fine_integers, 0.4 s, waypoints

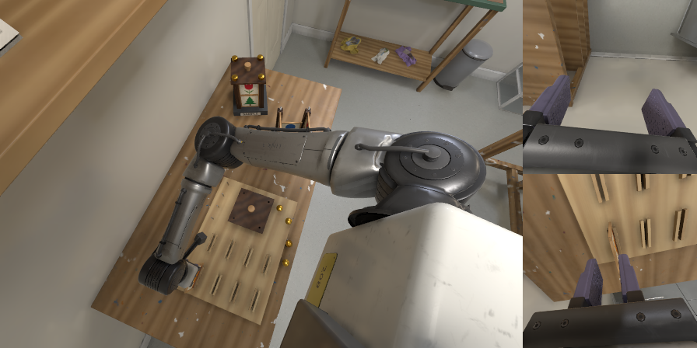R 369 86 166, 0 -1 -100, -100 -6 0, 24. L 279 518 287, 0 0 -100, 0 100 0, 94. Base. Head -62 68. Camera 186 -50 861, 17 -33 -93, -89 -46 0
36868,8641,16554,22859,-21475,94,2434,27911,51822,28727,3,-31408,-13,9400,0,0,0,-10879,11949

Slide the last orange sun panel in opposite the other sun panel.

36370,11316,13954,23527,-20787,-33,2434,27840,51747,28692,5,-31414,2,9400,-1,26,-7,-10876,11947
